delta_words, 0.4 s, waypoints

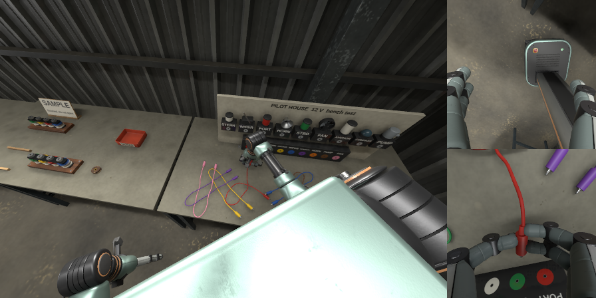R 150 728 434, 4 100 9, -92 1 39, 6, tips 0 -12 129, 12 10 131, -12 11 130. L -302 667 -19, 1 100 0, 93 -1 36, 126, tips 0 75 145, 12 -74 147, -12 -74 147. Base. Head -26 53. Camera 799, 0 80 60, 100 0 0

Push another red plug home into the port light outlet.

R right 3 down 24 away 79 tipnear 1 ccw 18 close 5t500523482i500480486m500479487 L right 1 away 1 tipaway 0 B500500500
